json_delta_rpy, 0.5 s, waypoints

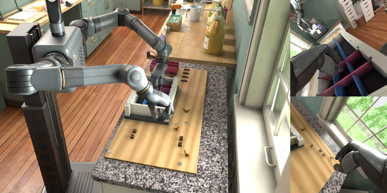R 520 -378 215, -1 0 -100, 100 10 -1, 14, tips 17 32 124, 25 62 124, 6 62 125, -13 40 67. L 514 59 76, -1 -11 -99, 25 96 -11, 2, tips 17 -37 123, 24 -56 125, 6 -55 125, -14 -43 56. Base. Camera 474 -1245 874, -1 84 -55, 100 2 0

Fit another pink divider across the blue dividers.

{"right": {"position": {"x": 0.0, "y": 0.0, "z": 0.1}, "thumb": {"thumb_x": 0.1, "thumb_y": -0.2, "thumb_z": 0.0}, "index": {"index_x": -0.3, "index_y": 0.0, "index_z": 0.0}, "middle": {"middle_x": 0.0, "middle_y": 0.1, "middle_z": 0.0}, "ring": {"ring_x": -0.2, "ring_y": 0.2, "ring_z": -0.6}}, "left": {"position": {"x": 3.5, "y": 15.3, "z": 64.8}, "grip": 0.18, "thumb": {"thumb_x": 0.0, "thumb_y": 8.0, "thumb_z": 0.0}, "index": {"index_x": 1.0, "index_y": -7.0, "index_z": 0.0}, "middle": {"middle_x": 0.0, "middle_y": -8.0, "middle_z": 0.0}, "ring": {"ring_x": 0.3, "ring_y": 3.0, "ring_z": 9.4}}}
